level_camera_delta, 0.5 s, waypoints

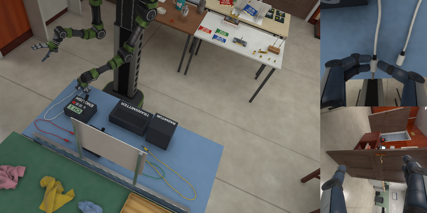R -718 1344 1435, -72 26 -65, -19 -97 -17, 126, tips 0 -75 146, 12 74 147, -12 74 147. L -380 1602 1333, 5 100 3, -83 3 56, 11, tips 0 15 129, 12 -13 130, -12 -13 130. Base. Camera 1631, 13 78 61, 99 -16 0

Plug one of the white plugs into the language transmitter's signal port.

R500500500t500500500i500500500m500500500 L510450500488515501489t500490494i500508496m500509496 B500500500
